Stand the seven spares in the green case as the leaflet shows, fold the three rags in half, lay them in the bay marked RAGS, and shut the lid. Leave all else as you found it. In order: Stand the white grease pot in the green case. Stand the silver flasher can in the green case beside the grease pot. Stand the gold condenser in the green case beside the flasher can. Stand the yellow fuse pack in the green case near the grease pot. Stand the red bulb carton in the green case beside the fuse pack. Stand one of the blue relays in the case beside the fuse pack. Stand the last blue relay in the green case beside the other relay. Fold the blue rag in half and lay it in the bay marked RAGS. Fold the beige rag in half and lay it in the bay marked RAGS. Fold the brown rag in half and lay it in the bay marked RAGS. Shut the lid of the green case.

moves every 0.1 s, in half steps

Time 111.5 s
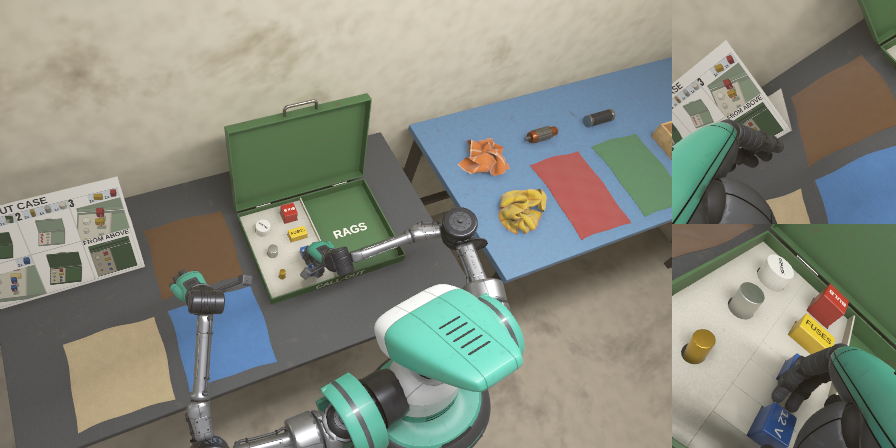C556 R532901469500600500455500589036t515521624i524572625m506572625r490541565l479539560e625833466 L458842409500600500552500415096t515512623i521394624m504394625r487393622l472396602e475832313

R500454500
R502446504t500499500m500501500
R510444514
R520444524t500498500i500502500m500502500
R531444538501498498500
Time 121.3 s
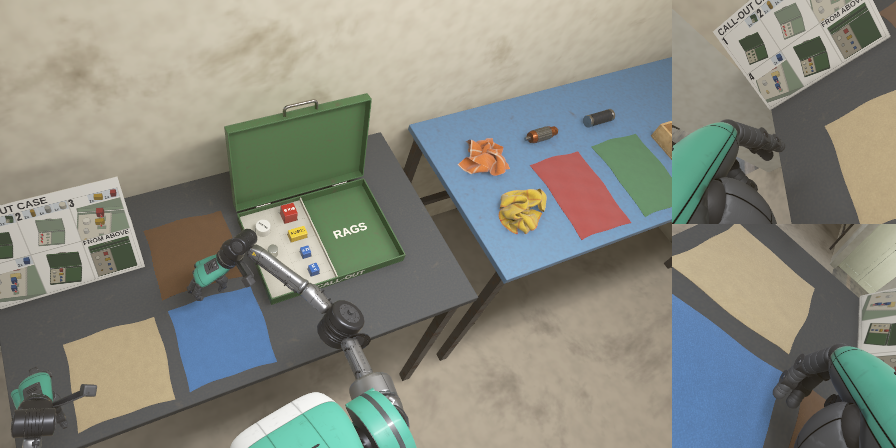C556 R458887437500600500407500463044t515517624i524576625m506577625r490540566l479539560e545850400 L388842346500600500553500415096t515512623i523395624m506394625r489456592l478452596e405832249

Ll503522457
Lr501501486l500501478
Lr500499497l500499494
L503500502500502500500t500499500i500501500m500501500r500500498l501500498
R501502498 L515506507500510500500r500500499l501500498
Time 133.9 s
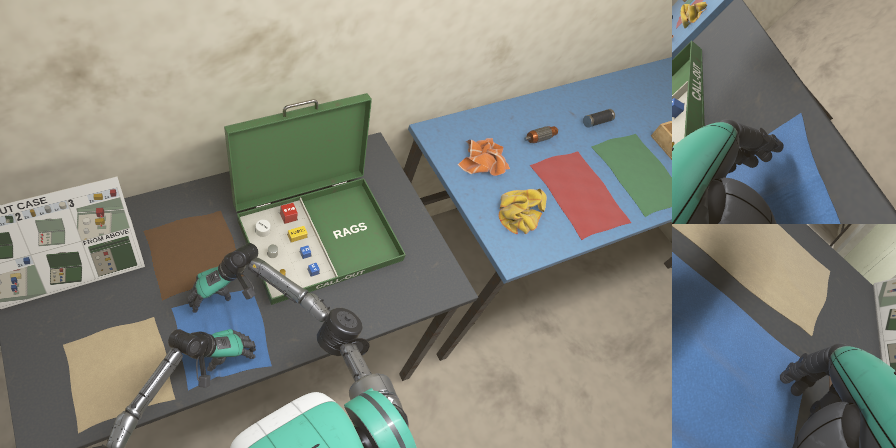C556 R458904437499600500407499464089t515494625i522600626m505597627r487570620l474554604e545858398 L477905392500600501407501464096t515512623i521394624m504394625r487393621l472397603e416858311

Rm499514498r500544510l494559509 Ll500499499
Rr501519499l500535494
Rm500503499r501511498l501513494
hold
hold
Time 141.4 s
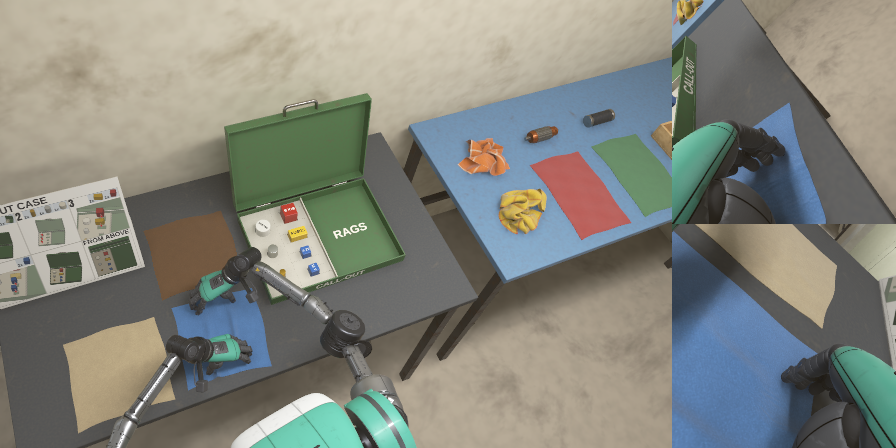C556 R460909437499600500407499464092t514492624i521599626m504601625r487602621l472599605e547860398 L475909391500600501407501464095t515508624i521399625m504399625r488398621l472400604e415860309

Rt501503500i500504498m500499500r500497500l499500500 Lt501496500i500503500m500502500r500503500l500501501
Ri500501498m500498500 Lt500491502i500504501r500507500l500504502
Ri500501499 Lt500484503i500508502m500505501l500505502
Ri500499500l500502499 Lt500483503i500508502m500506501r500504500l500504502
Rt500509502i500499501m500496501r500495500l501498501 Lt500486502i500507501r500502500
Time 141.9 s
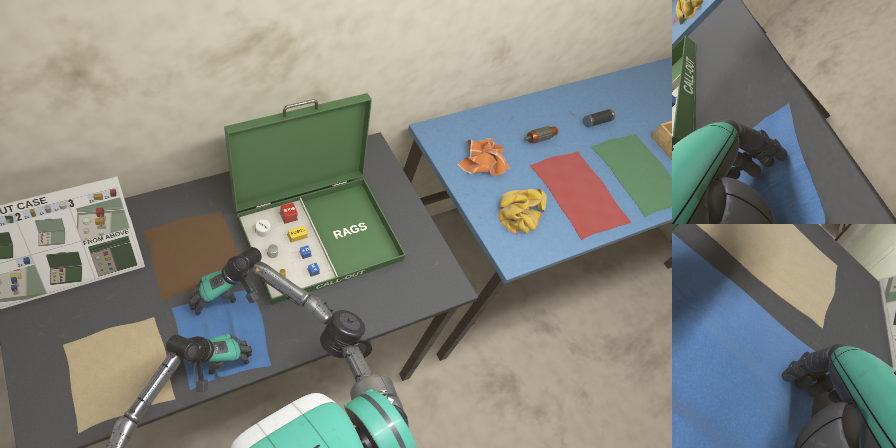C556 R460909437499600500407499464092t515493624i521599626m504601625r488599621l472597606e547860398 L475909391500600501407500464082t515500626i521404627m504402625r488405621l472405607e415860310

Rt500514502i500496501m500495501
R500508500t500515502i500495501m500494501 Lt501488500i500504500
Rt501519501i500493501m501493500 Lt501487500i500505500m500504500
Rt501518501i500494501 L499506502t501487500
Rt501517501i500494501m500494501r500499500 Lt501487500i500505500m500505500r500502500l500501501
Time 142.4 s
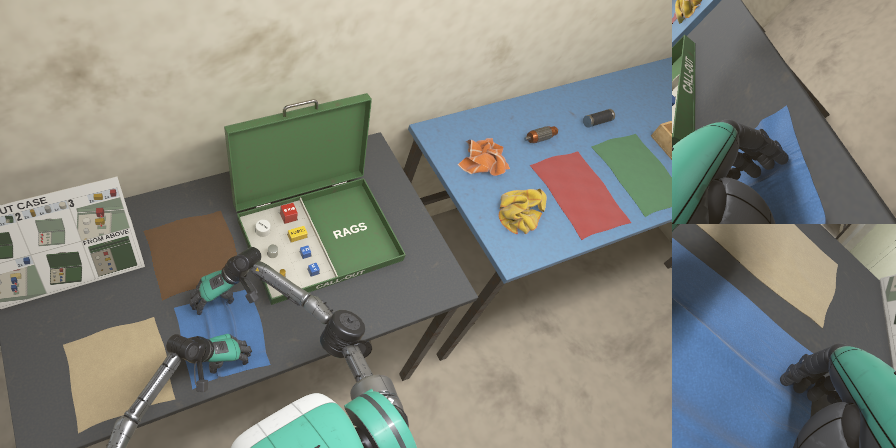C556 R461909437500600501407500464077t514502625i521595627m504595625r488595621l473595607e547860398 L475909391499600500407500464073t515494626i521409626m504405625r488406621l472405607e416860310

Rt501516500i500494500m500495500r500498500l500498501 Lt501487500i500505500m500505500r500503500l500503501
R500508500t501515500m500496500 L500508500i500506500m500505500r500504500
Rt501514500i500495500m500496500r500498500 Lt501488499i500506500m500505500r500504500l500503501
Rt501514499i500495500m500496500r500497500l500497501 Lt501488499i500506500m500504500r500503500
Rt501514499i500495500m500496500r500496500 L500506500t501487499i500506500m500504500r500503500l500503501
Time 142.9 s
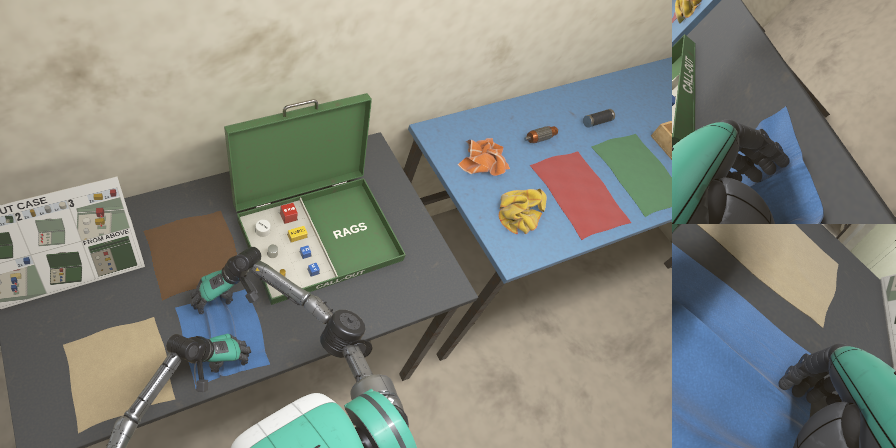C556 R461909437500600501407500464064t514510625i521589627m504590625r488591621l473592608e547860398 L475909391499600500407500464061t514487625i521413626m504411625r488412621l472410609e416860310

Rt501514499i500495500m500496500r500496500l500497501 Lt501487498i500509499m500506499r500505500l500505501
R497508501t501514498i500493499m500494500r500494500l500496501 Lt501487498i500510499m500507499r500507500l500507500
Rt501514498i500492499m500494500r500494500l500495501 L497508501t501489498i500511499m500508500r500509500l500508500
Rt501514498i500491499m500493500r500494500l500494500 Lt501496499m500507500r500509500l500508500
R500506500i500492499m500492499r500493500l500492500 Lt500501500m500505500r500508500l500507500
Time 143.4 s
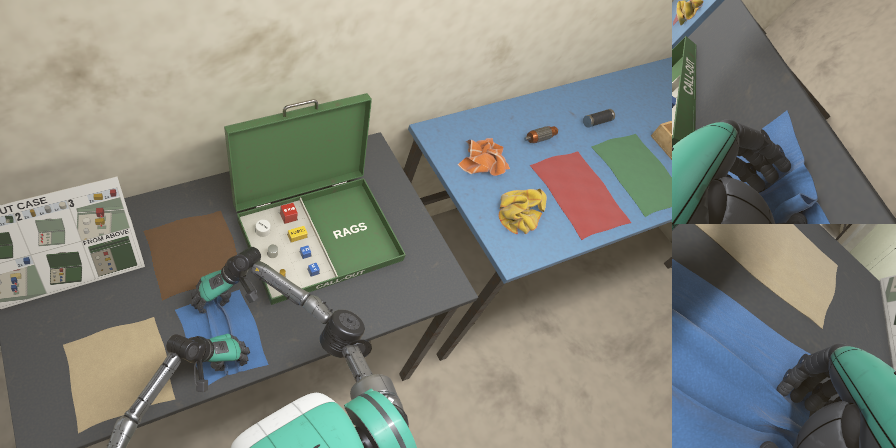C556 R460909437499600500407499464042t516525623i521580625m504584625r488582621l473583609e547860398 L475909391501600501407501464039t516474623i521419625m504422625r488424621l472422609e416861310

Rt500503500m500492500r500492500l500493500 Lt500503501m500504500l500506500
R503506502t500499500m500493500r500493500l500494500 Lt500504501r500503500
Ri500498500r500494500l500495500 Lt500504501i500506500r500502500l500502500
Rt500497501m500496500l500496500 Lr500503500l500502500
Rt500497501i500500501 Lm500501500
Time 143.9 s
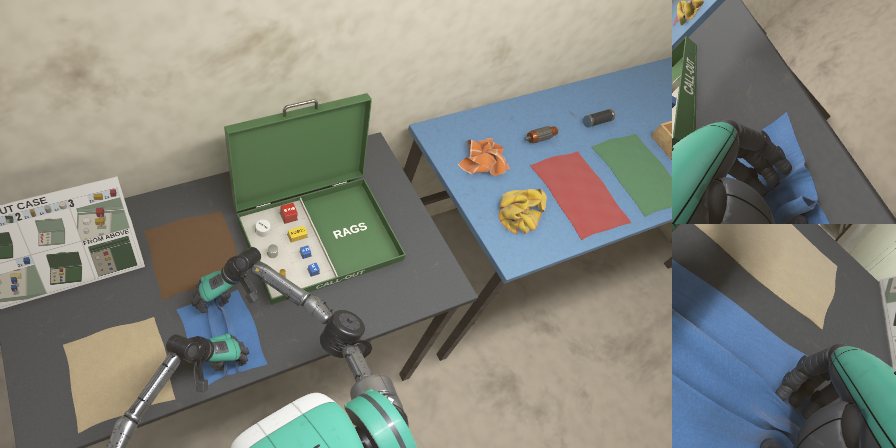C556 R460909437499600500407499464037t516526623i521576625m504578625r488572621l473574610e547860398 L475909391501600501407501464038t516475624i521421625m504424625r488429621l472427609e416861310

Rt500497501r500499500 Lt499504501
Rm500496500r500498500l500499500
Rl500498500 Lt500504501
Ri500499500m500498500 L496508500r500501500l501501500
Rr500499500
Ll500501500
Rt499496501m499500500r500501500l500501500 Lt500505500r500498500l500498500
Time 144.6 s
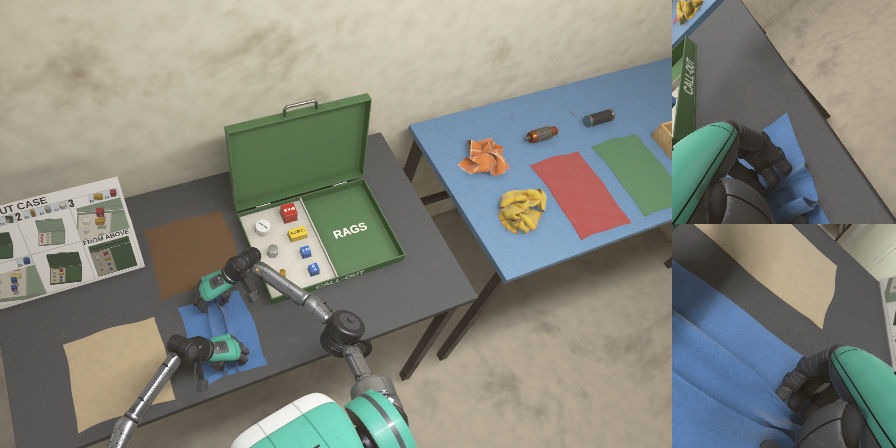C556 R460909437499600500407499464036t516525624i521576626m504574625r488570621l472572610e547860398 L476909391500600501407500464037t516475624i521421625m504425625r488431621l472429609e416860310

Rt499493501i500501500m500502500r500506501l500505500 L496506500t499507500i500502500m500498500r500494500l500494500
Rt499491501m500503500r500508500l500508500 Lt499508501i500501500m500497501r500492500l500492500
Rm500503500 Lt500507501l500494500
Rt500489500r500503500 Lt500506500m500499500
Rt500489500i501502499 L497508501t500507500m500499500
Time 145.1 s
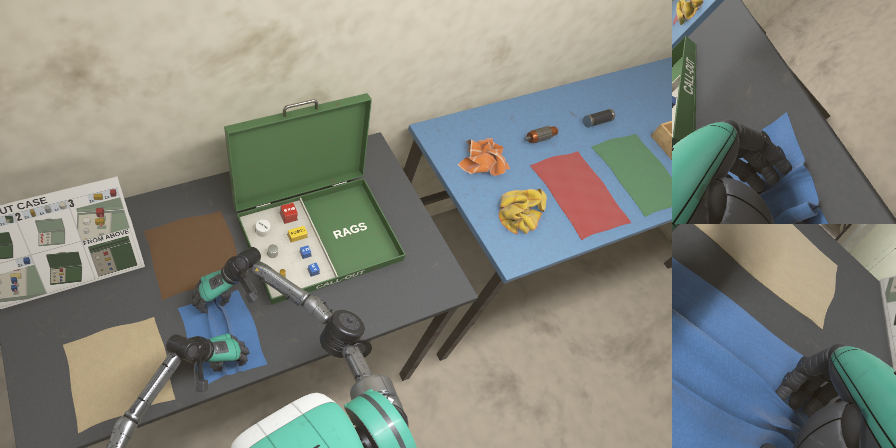C556 R460909437499600500407499464042t515520624i521577626m504577625r488578622l472580610e547860398 L475909391500600500407500464044t515481624i521421626m504423625r488422621l472420609e416860310

Rt500489500 Lt500507500i501503500
Rt500490501i501503500m500502501r500501500l500502500 Lt500508501i501500500m500496500r500497500l500497500
R502508501t500488500i500503500m500505500r500503500l500503500 L496506500t500509501i501499500m500495500r500496500
Rm500506500 Lt500509500m500495500l500497500
Rt500490500i499501500 Lt500510500i500498500m500498500
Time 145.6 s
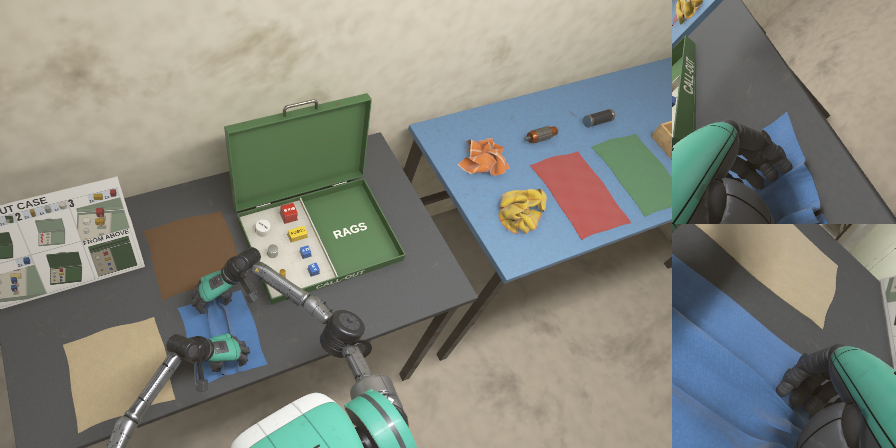C556 R460909437499600500407500464053t515512624i521581625m504581625r488581622l472583610e547860398 L475909391500600500407500464052t515487624i521420625m504418625r488419621l472417609e416860310

Rt500489500i500502500m500506500r500503500l500503500 Lt500511500i500497500m500499500r500498500l500498500
Rt500488500i500503500m500507500r500504500l500504500 L498508499t500510500i500495500m500497500r500497500l500497500
Rm501506501r500503500 Li500495500
Li500494500
Rt500489500i500504501m500506501r500504500l501502500 L497506501t501510499i500492500m500496500r500497500l500498500
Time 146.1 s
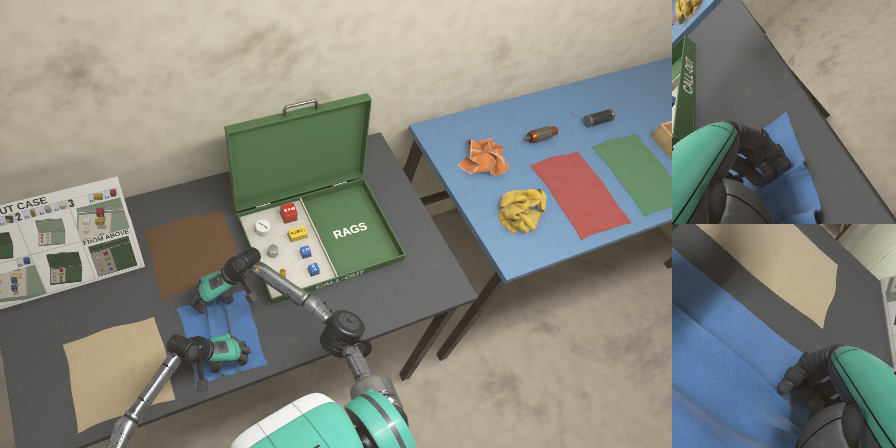C556 R460909437499600500407500464068t515503624i521584625m504587625r488585622l472587610e547860398 L475909391500600500407500464061t514492624i521417625m504416625r488416621l472413609e416860310

Rl501502500 Lt501510499i500491500m500495500r500496500l501499500
Rt500496500l500502499 Lt501508499m500494500l501498500
Rt500505501i500497500m500500501r500496500l500497500 Lt500499500i499492499
Rt501515500i500494499m500497500r500493500l500494500 L502506501t500494501i500501500m500501500r500504500l500503500
Rt501522500i500490499m500495500 Lt500487501i500506500m500504500r500507500l500507500
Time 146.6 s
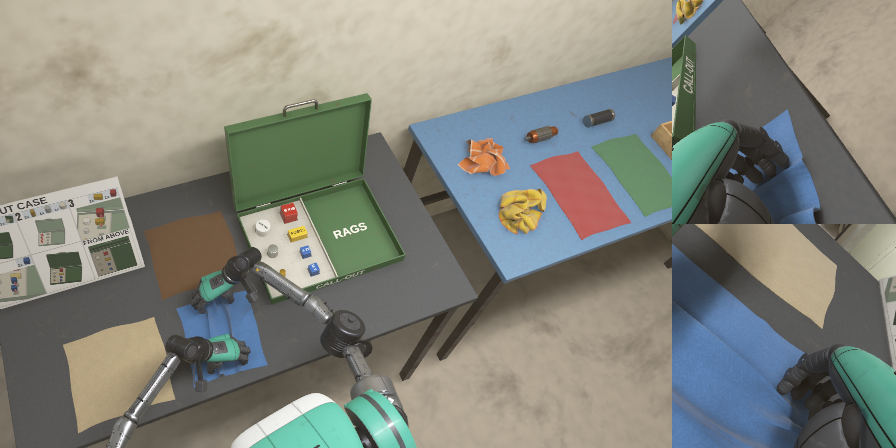C556 R460909437499600500407499464067t515502624i521581625m504587625r488583622l473583611e548860398 L475909391500600500407500464071t515499624i521413625m504412625r488415621l473414610e415861309

Rt501521500 Lt500481500i500511500m500506500
Ri500495500m500494500r500496500l499498499 Lt501481500i500511500
Rt501512499m500495500r500496500l500497500 Lt501486500m500504500r500502500l500501500
Rt500506500i500502501m500499500r499500500l500501500 Lt501496500i500502500m500500501r500499500l500498500
Rt500498500i500510501m500504500r500508500l500508500 Lt500505500i500494500m500495500r500494500l500493500
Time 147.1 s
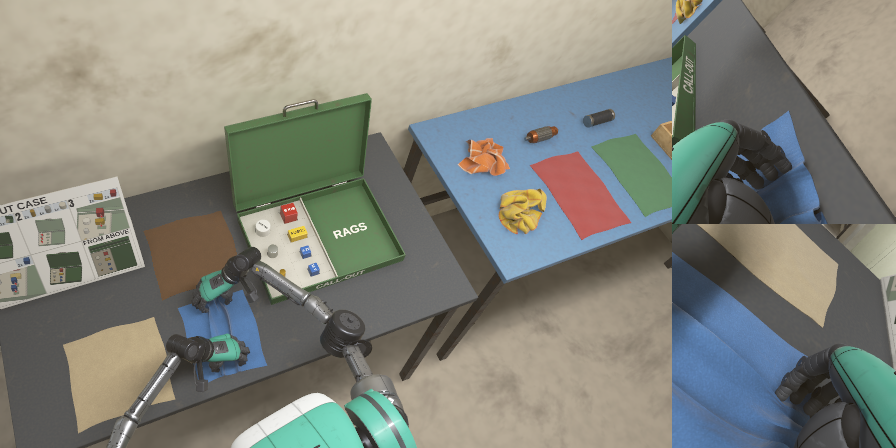C556 R461909437500600501407500464052t515512625i521576625m504582625r487579622l473582610e547860398 L475909391500600500407500464052t515486625i521420625m504418625r488419621l473416609e416860310

Rt500492500i500514500m500508500r500512500l500509499 Lt500510500i500490500m500492500r500490500l500492499
R500508500t500491500i500515500m500508501r500510500 L500508500t500512500i500489500m500492500
Rt500490499i500513499m500506500l501502500 Lt500513500i500490500
Rt500490499i500505499m500504500 Lt500513499i500493499m500499500
Rt500491499i500500499l500501500 Lt501514499i500498500
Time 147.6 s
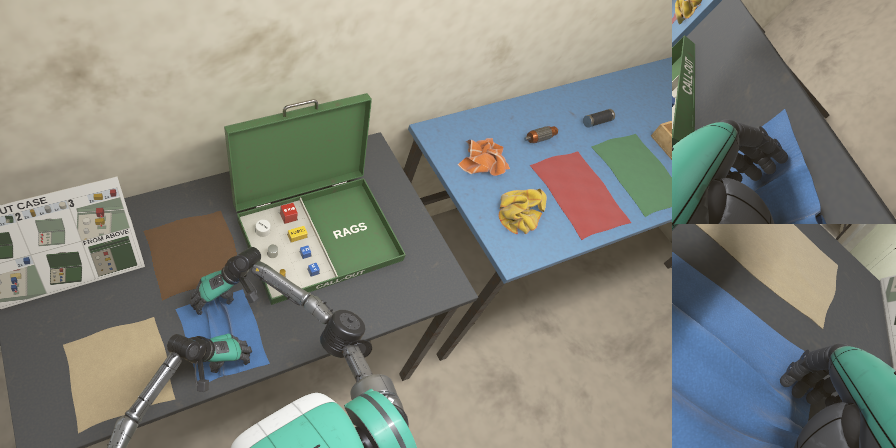C556 R460909437499600500407500464072t515504624i521592625m504590625r487591622l473590609e547860398 L476909391500600500407500464071t514494625i521407625m504410625r488410621l473410608e416860310

Rt500491499i500499500m499505500r500501500l499504499 Lt501514498m500498500r500498500l500499500
Rt501491499i500502500m499507500r500503500l499505498 Lt501512499i500499501m500496501r500496500l500497499
Ri500502501m499508501 Li500499500m500496501r500497500
R499506502t501496500l500503499 L497506501t500504500m500496501
Rt500502501i500502501m499510501r500502500l500504498 Lt500503500i500497500m500492501r500496500l500497499
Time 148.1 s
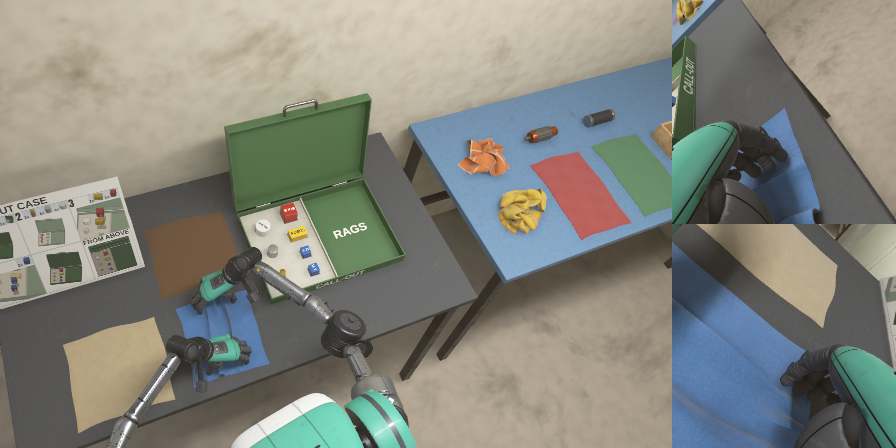C556 R461909437499600500407499464084t516494623i521594626m504592625r487594622l472594608e548860398 L475909391500600501407501464087t515509623i521406625m504408625r488406622l472407607e415861309

R497508501t499502501i500503500m499512500r500504500l500505498 Lt500501500m500491501
Rt499502501m499513500 Lt500499500i500498500m500490500l500498499
Rt500502501m500512500 Lt500495501m500490500l500498499
R497506501t499500501i500503500m500513500r500503500l500503499 Lt500498501i500497500m500487500r500497500l500496498
Rt499499500i500503500m500513499l500503499 Lt500498501m500487500
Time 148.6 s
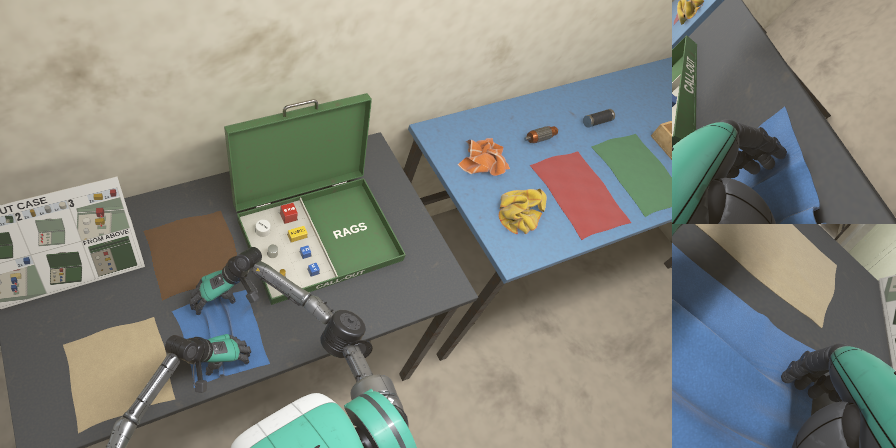C556 R460909437499600500407499464092t516495625i521599625m504604625r487599622l473598606e548860398 L475909391500600501407501464091t515508624i521401626m504403625r488401622l472402605e415861309

Lm499487500
Rt499500500i500499500r500499500l499500500 Lm499489499l500499500
R502506501t499507502i500496501m500496501r500497500l500498501 Lt499498500m499494499r500501500l500497499
Rt500514502i500492501m500493501 L502506501t500494502i500503501m500502500r500504500l500501501
Rt500518502i500491501m500491501 Lt500487502i500506501m500506500l500504502
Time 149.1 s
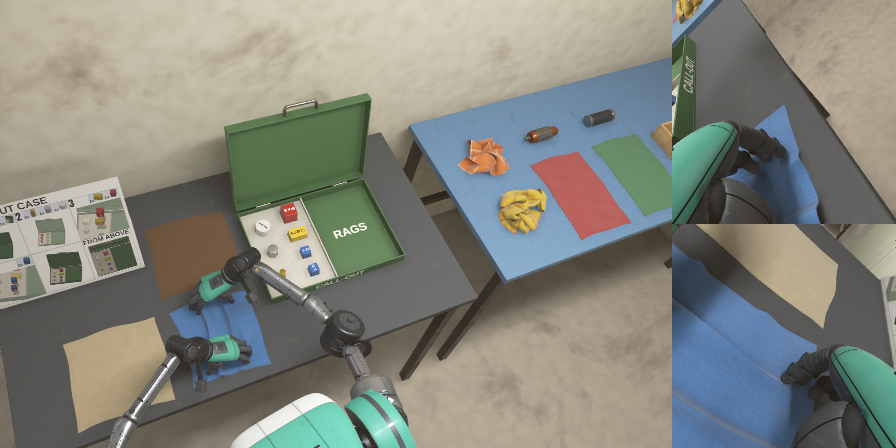C556 R460909437500600500407500464091t515495625i521596626m504606625r487597622l472598606e547860398 L475909391500600500407500464095t515508624i521400626m504395625r488401622l472399604e415861309

Rt500517502 Lt500482503i500508502m500508501
Rl500499500 Li500507501
Rt500506501i500501501m500498501r500501500l500501500 Lt500492501i500502500m500502500r500499500l500499500
Rt500496499i500507500m500501500r500504500l500503498 Lt500503500i500496500m500498500r500495500l500497498
Rt500489498i500511499m500502500r500506500l500504498 Lt500510498i500492499m500496500r500493500l500495498
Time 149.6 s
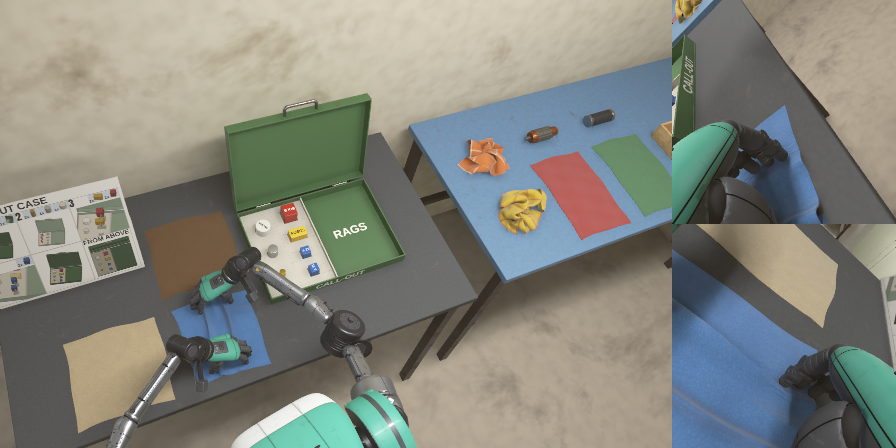C556 R461909437500600500407500464082t515501626i521595627m504601626r487600622l472599605e547860398 L475909391500600500407500464083t515500626i521403626m504400626r488400622l472402606e416860310

Rt500488498i500511498 Lt500511498i500492499m500496500
Rt500488497i500508498m500503500l500503499 L497508501t500512497i500495499
Rt500490497m500505500r500503500l500503499 Lt500510497i500496499m500495500r500497500l500497498
Rt500492497m500508499r500504500l500503499 Lt501509497m500493500r500496500
Rt500498499m500508499 Lt501503499m500493500
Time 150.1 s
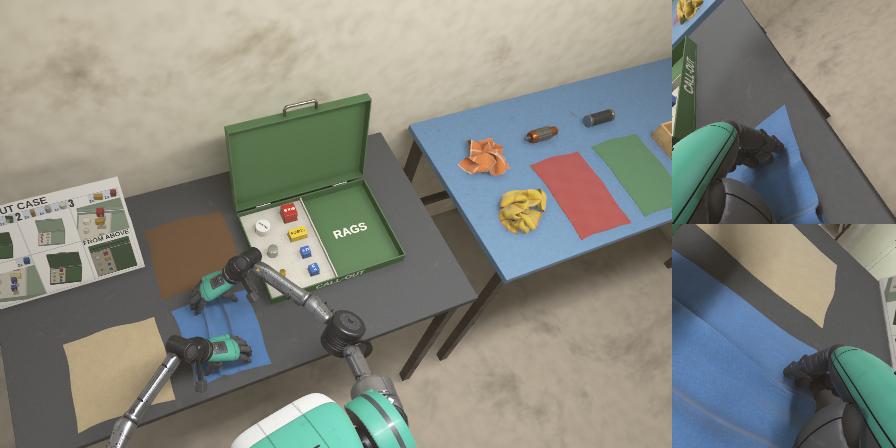C556 R461909437499600500407499464096t515485622i521604625m504602625r487606622l472604603e548860398 L475909391500600501407501464096t515515622i521395624m504398626r487393622l472396602e415861309

Rt500501500m500509499 Lt500499501m500492500r500499500l500499500
Rt500502501 Lt500497501m499491499
Rm500508500
Rm500507500 Lm499491499
hold
Rt500501500 L502506501m500494499
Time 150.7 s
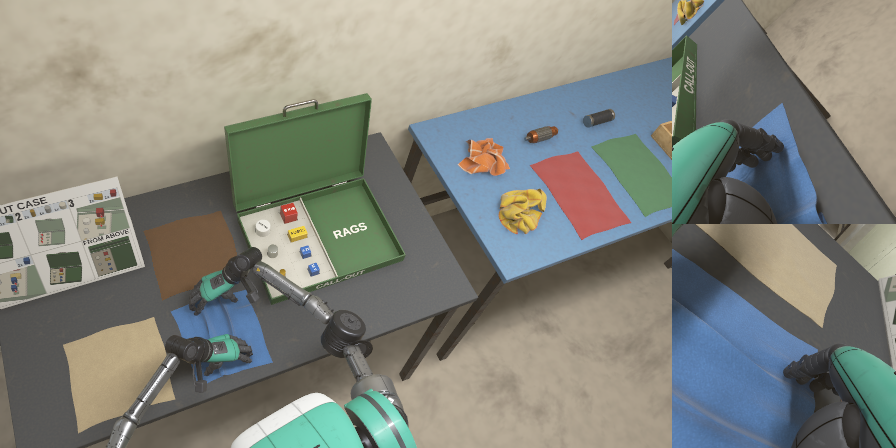C556 R461909437499600500407499464096t515487623i521604625m504607625r487607622l472604602e548860398 L475909391501600501407501464096t515513623i521394624m504393625r487393622l472396602e415861309

hold
hold
R498508499 Lm500496499
Lt500499500
R498506499m500504499
L502506501t499498501m500497500
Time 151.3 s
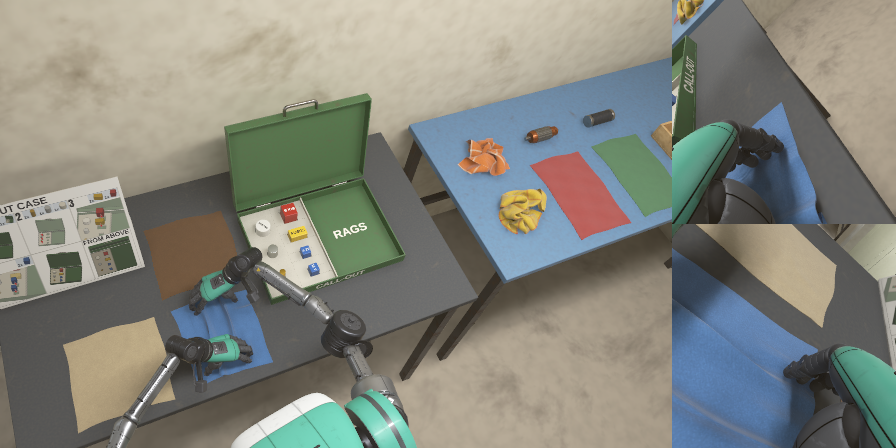C556 R461909437499600500407499464096t515488623i521604625m504608625r487607622l472604602e548860398 L475909391500600501407501464096t515513623i521394624m504392625r487393622l472396602e415861309

Rm500503499
R498506499m500503500 Lm500498500
hold
Rm500502500 Lm500498500
Rm500502500
R498508499 Lm500499500
hold
Rt500501500
Rt500502500m500502501
Rt500503500 Lt500498500m500499501
R500506500t500504500 Lm500500501
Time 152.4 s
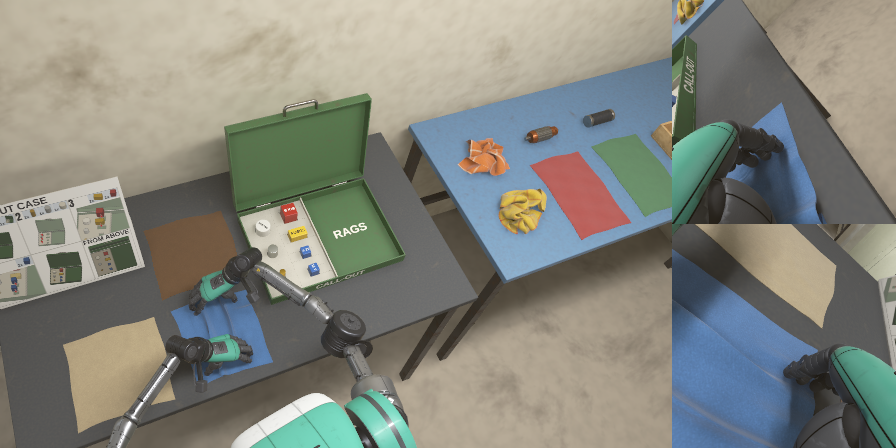C556 R460909437498600500407498464096t515489623i521604625m504607626r487607622l472604602e548860398 L475909391500600501407501464096t515513623i521394624m504392625r487393622l472396602e415861309

Rt500500501m500502500
Lt500499500
Rt500498500m500501500 Lt500498500
Rt500497499
Lt500498500
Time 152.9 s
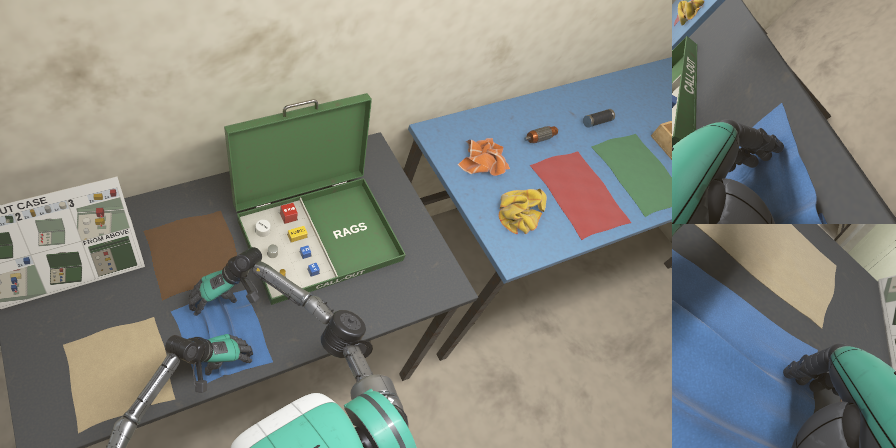C556 R460909437498600500407499464096t515490624i521604625m504607626r487607622l472604602e548860398 L475909391501600501407501464096t515510623i521394624m504393625r487393622l472396602e415861309

Lt500498501m500501500
Lt501498501
hold
Lt501498500
R498508499t500501500m500500499
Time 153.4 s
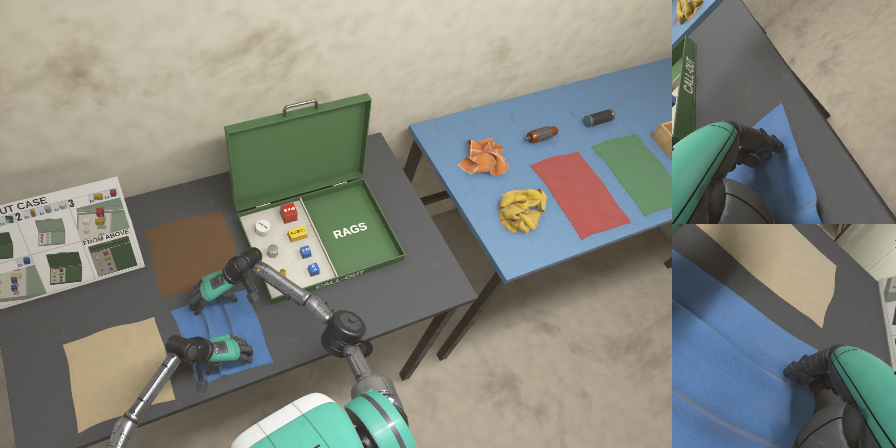C556 R461909437498600500407499464096t515487623i521604625m504607625r487607622l472604602e548860398 L475909391500600501407501464096t515509623i521394624m504393625r487393622l472396602e416861309

Lm500501501
hold
Lt500498501
Rm500500501
Rt501502501i500502499
Lt500499500
Rm501500501
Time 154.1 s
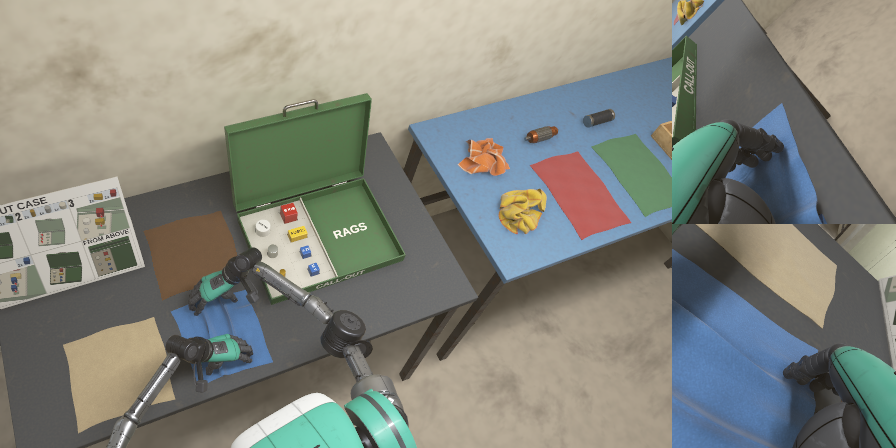C556 R460909437499600500407499464096t515487623i521602625m504607625r487607622l472604602e548860398 L475909391500600501407501464096t515509623i521394624m504393625r487393622l472396602e416861309

Rt501502500
hold
Rt501502500 Lt501499500
Rt500502500 L500506500m500502501
Rt500503501
hold
Lt500499501
R500506500t500502500 Lm501501500
hold
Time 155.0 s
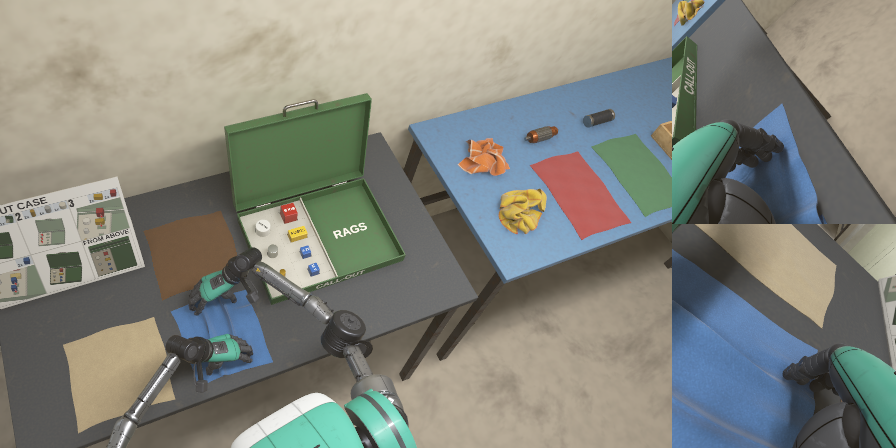C556 R460909437499600500407499464096t516491623i521602625m504607625r487607622l472604602e548860398 L475909391501600501407501464096t516508624i521394624m504394626r487393622l472396602e416861309

Rm500500501
Lt500500499
Rt500501501m500499501
R500508500t500499501
Rt500497500
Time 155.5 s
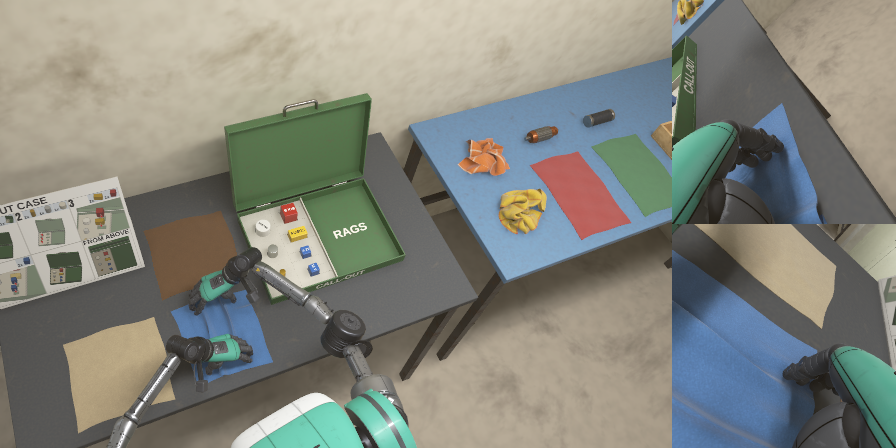C556 R460909437498600500407498464096t516492624i521602625m504606626r487607622l472604602e548860398 L475909391500600501407501464096t516508623i521394624m504393625r487393622l472396602e416861309

Rt499496499
hold
Rt499497499
Rt500498499
hold
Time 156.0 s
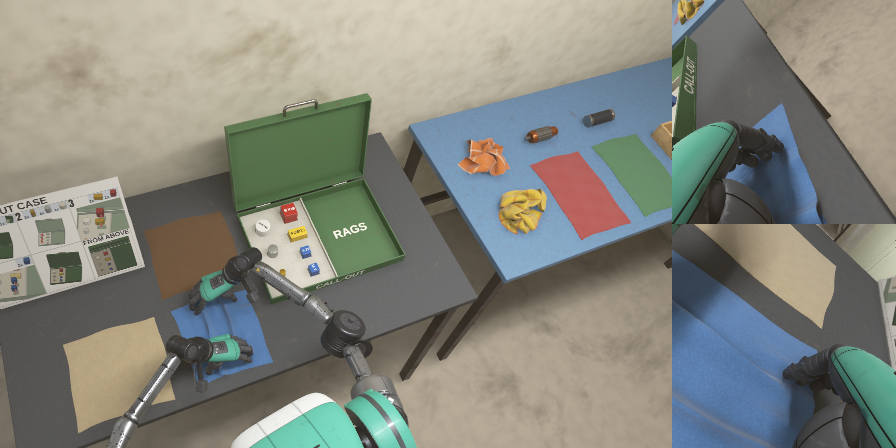C556 R460909437498600500407498464096t515487622i521602625m504606626r487607622l472604602e548860398 L475909391501600501407501464096t516508623i521394624m504393625r487393622l472396602e416861309

Rm500501500
Rt500501501
Lm500502501
Lt499500500
hold
Lt499500501
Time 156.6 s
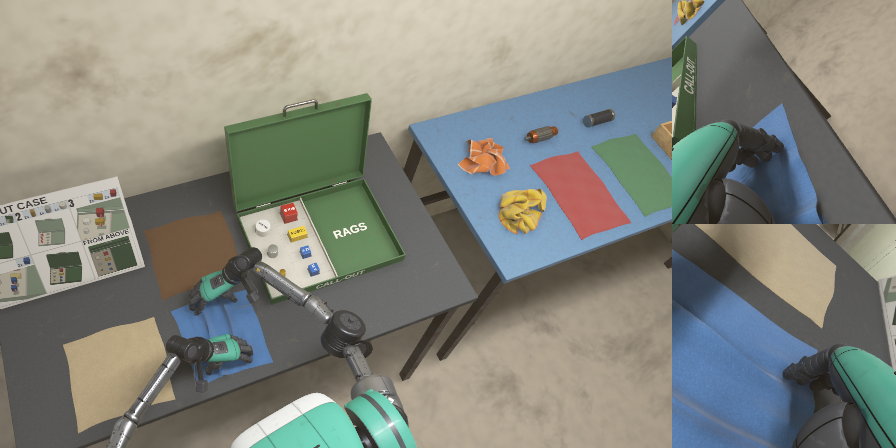C556 R460909437498600500407498464096t515488623i521602625m504607625r487607622l472604602e548860398 L475909391501600501407501464096t516508623i521394624m504394625r487393622l472396602e416861309

Lt500503501
Lt500504500
Lm501501501
Lt500504499
Rm500499500 Lt500503499
Lt500502499
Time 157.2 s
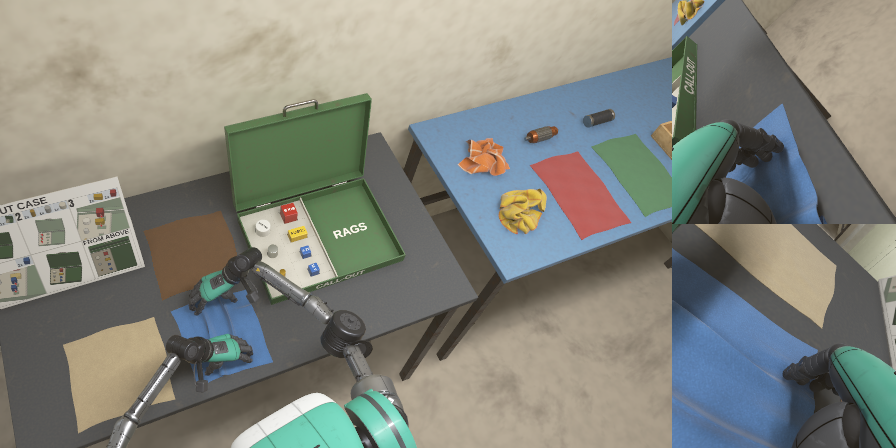C556 R460909437498600500407499464096t515488623i521602625m504607625r487607622l472604602e548860398 L475909391501600501407501464096t515513623i521394624m504394626r487393622l472396602e416861309

Lt500499500
R502504501498498503500 L500504500496500507500
R502500501494498510500 L500500500493500512500m501501500
R503498502493500515500 L502500501493500515500
R505500503494500517500t500502500 L503500499493502515500
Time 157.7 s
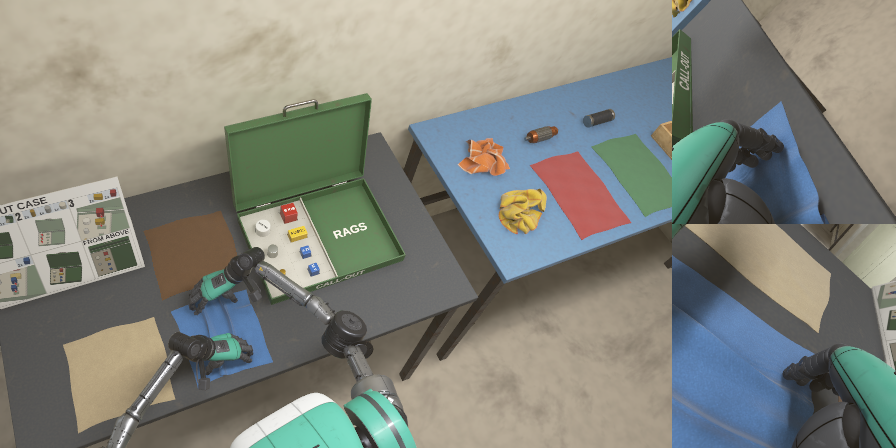C556 R460908437493600497407492464096t515486623i521602625m504606625r487607622l472604602e549861398 L475909391496600499407495463096t515512623i521394624m505393625r487393622l472396602e416859311

R507504504494500513500 L508502503494502513500
R511506505t500503501 L514506504m500502501
R513508506 L517508506
R515510507499500502500t500502500 L519508507
R516510508 L519508507m501495500
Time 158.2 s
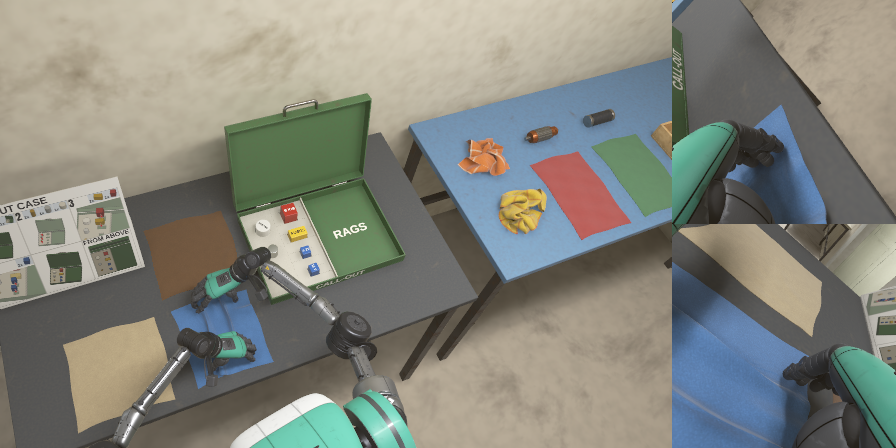C556 R462907438488599495408487464096t515491624i521602625m504606625r487607622l472604602e552863398 L478908392491600497407491464096t515512623i521394624m504401626r487393622l472396602e418858315

R520510510 L522508507m500491500
R520510510t501498499 L524508508m500487499
R520510510t501496500 L525506509m500484499
R520510510t501495500 L524506510m500482498
R521510511t502494499 L524506510m500481498
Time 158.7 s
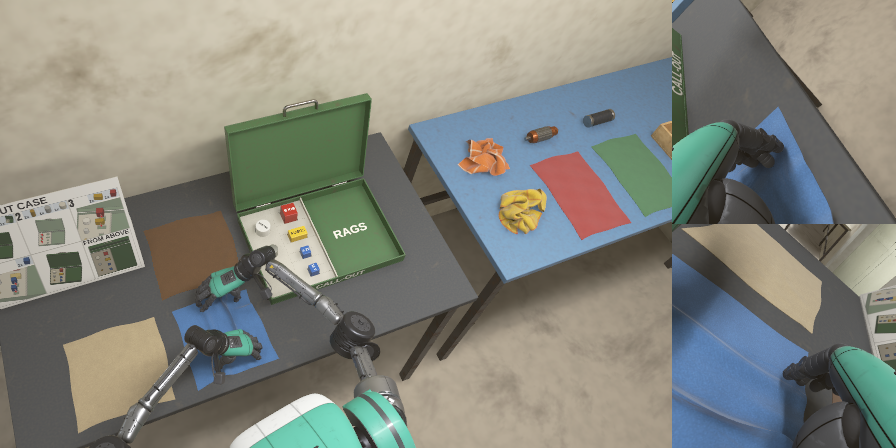C556 R465907439487599496408487464088t515501625i521602625m504606625r487607622l472604602e555863399 L482908393491600497407490464096t515512623i521394624m504400626r487393622l472396602e420858318

R518510509t502492498 L519506507m500482497
Rt502489498 Lm500484497
Rt502489498
R507510504t502490499
Lm500495499
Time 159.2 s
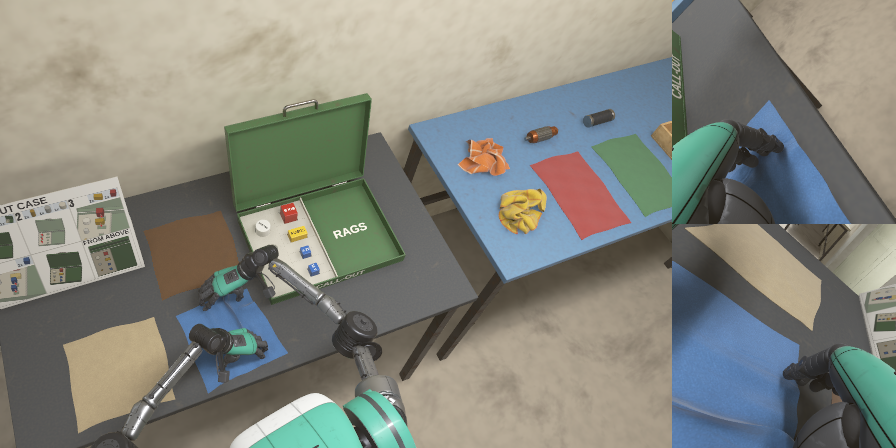C556 R467907440487599495408486464087t516502625i521602625m504606625r487607622l472604602e556863399 L484908394491600497407490464096t515512623i521394624m504387624r487393622l472396602e422858319

Rt502491499 Lm501497499
Rt502490498 Lm501499500
Rt503490498 Lm501500500
Lm500501500
Lm500502501
Lm500503501
Lm501504501
Lm501504501
Lm501505501
Lm501506502
Lm501507502
Lm501508502
Lm501508502
Lm501509502
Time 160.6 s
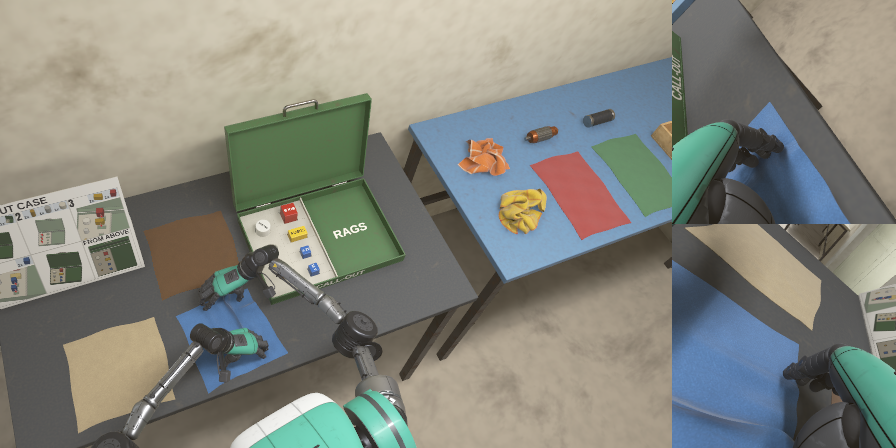C556 R467907440487599495408486464088t517501625i521603625m504606625r487607622l472604602e556863399 L485908394491600497407491464096t515512623i521394624m504391625r487393622l472396602e422858319

Lm501509502
Lm501509502
Rt503491498 Lm501509501
Lm501509501
Lm500509501
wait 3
Lm500507502
hold
Rt503491498
hold
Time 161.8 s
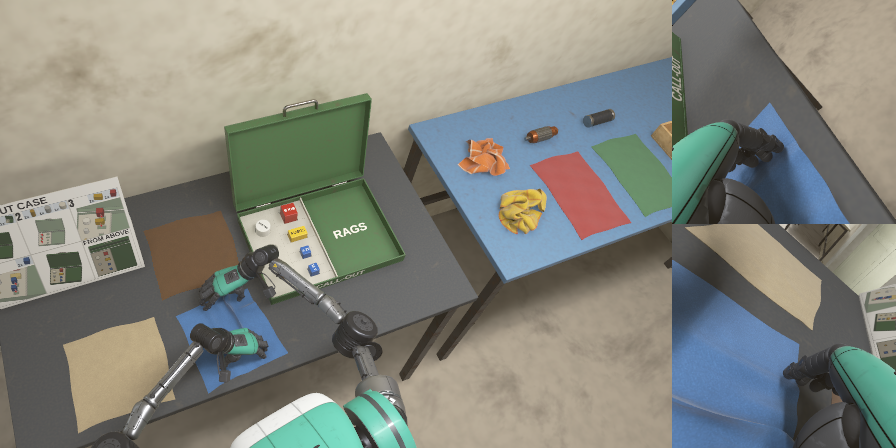C556 R467907440487599495408486464089t517501624i521603625m504606625r487607622l472604602e556863399 L485908394491600497407491464096t515512623i521394624m504394626r487393622l472396602e422858319

hold
Rt502491499
Lm500506501
Rt502492499
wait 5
Lm500505501
hold
R503508502
R500496500 L496494500
R495484497t502497501i500498500m500496500r501496500l500497502 L492484497t500498501i500503501m500508500r500503500l500502501
R493480496501498498500t501497500i500499500m500498500r501497500l500498501 L496482500500496500500m500507500
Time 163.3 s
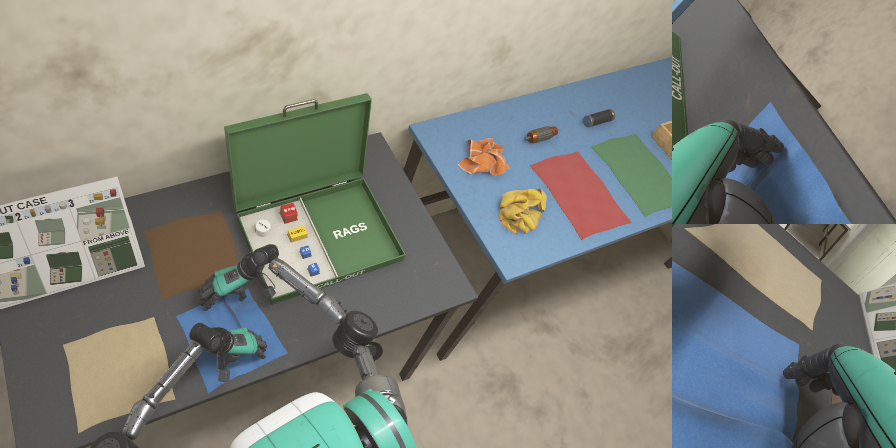C556 R467906440487599495408486464094t518494623i521602625m504605625r487606622l472604602e556863399 L484907394490599496407490464096t515512623i521395624m504399626r487394622l472396603e421858319

R496488495503496495500t497500502m500496500r500495500l500497502 L499490497501494498500t500495501i500505501m500501499l500501500
R497498493504494493500m500497500l500498501 L502498497500494496500r500504500l500502501
R498502496504492493500t497503500m500498500r500500499l500498501 L501502498500494496500t500496501i500502500m500501500r500502500l500499500
R498502496504492493500t499503500i500501499m500496500r500497500l500498501 L503502499502492497500t500497501i500501500m500501500r500505500l500503502
R499502497503494492500t499503500i500499499m500495500r500496500 L501500498501492498500t500492502i500503501m500503500r500507500l500506503
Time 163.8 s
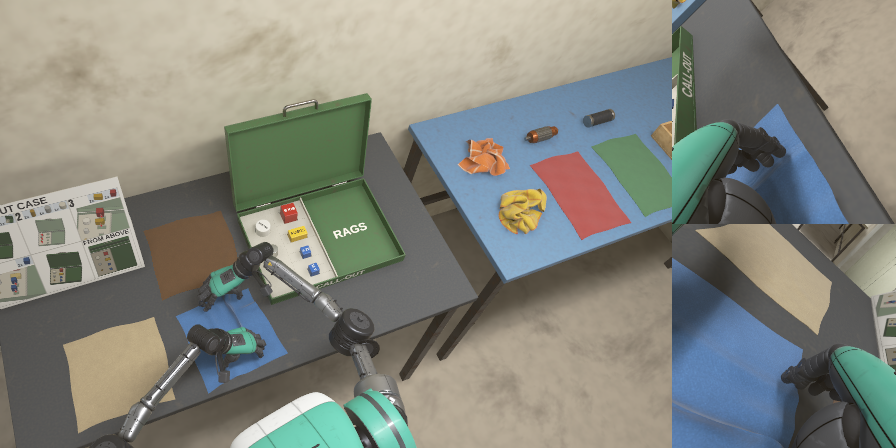C556 R466905439493600498409493459087t515496625i521597627m504600625r488601622l472599605e553860399 L484906394493600497409493459090t515506625i521400625m504402625r488399622l472398604e420858317

R498500496503494492500t500503500i500497499m500495500r500495500l500498501 L503500499502494497500t500496500i500504500m500504500r500503500l500501500
R498500496504494493500i500507498m500500501 L503500499502494497500i500504500m500505500r500505500l500502501
R498502496505492492500t500508501i500504499m500499500r500497500l500498501 L501502498502492497500t500500499m500505500r500505500l500502501
R498502496505492492500t500502500i500501499m500495500r500496500 L501502498502492497500t500498500i500503500m500505500l501504502
R498500496504494493500t500502499i500492499m500496499r500495500l500497501 L501500498502494497500t500497500i500503500m500505500r500505500l501507503
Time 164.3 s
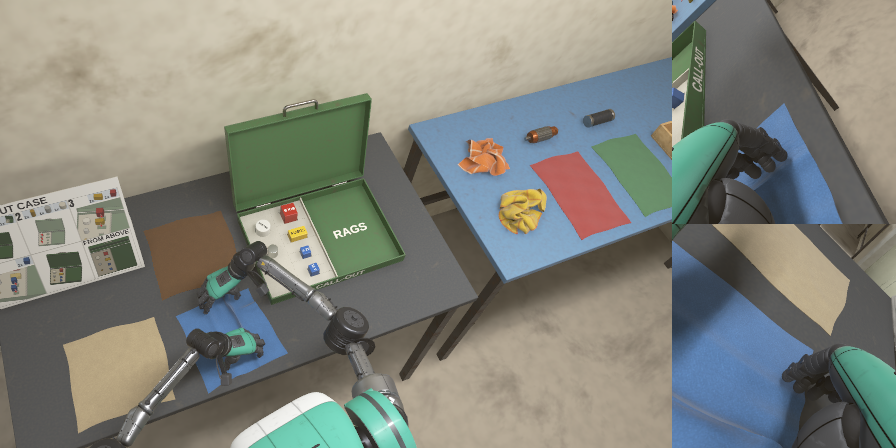C556 R466906438500600501412500453079t515503625i521598626m504595625r488594622l472596606e549858399 L485906394496600498412496453078t515501625i521406626m504409625r488408622l472404607e419859315

R499500494503494492500t500503499i500491499m500495500r500495500l500495502 L501500498500494496500t500495500i500505500m500505500r500505500l500507503
R499502494503494492500i500490500m500495500r500495500l500495502 L503500499500494496500t500492500m500504500r500505500l500503501
R498502496505492492500t500505500i500495500m500495500r500495500l500492502 L503500499502492497500t500496500i500505500m500505500r500505500l500505501
R498502496505492492500t500505500i500495500m500495500r500495500l501493501 L501500498502492497500t500498500m500504500r500505500l500504500
R498500496504494493500t500505500i500496500m500495500r500495500l500495500 L501502498502492497500t500496500i500505500m500505500r500505500l500502500
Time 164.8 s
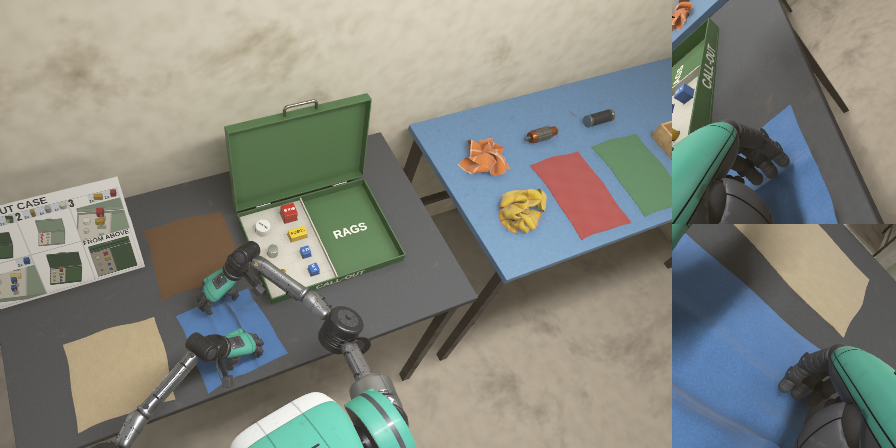C556 R465906437507600505415508448064t515508624i521586625m504587625r488586622l472586610e545856398 L485906394500600500415499448064t515494625i521413626m504416625r488416622l473416611e418860313

R498502496503494492500t500505500i500495500m500495500r500495500l500496500 L501502498502494497500t500492500m500504500r500504500l499498499
R498502496503494492500t500505500i501495500m500495500r500495500l500497500 L504500498502494497500t500498500i500504500m500503500l499497498
R499500497503496495500t500502500i500499500m500499500 Lt500497500i500504500l499496498
Rt500508500i500496500m500498500 L500500500t500497500i500504500l499494498
Rt500501500i500499500m500499500 Li500501500m500501500l499492498
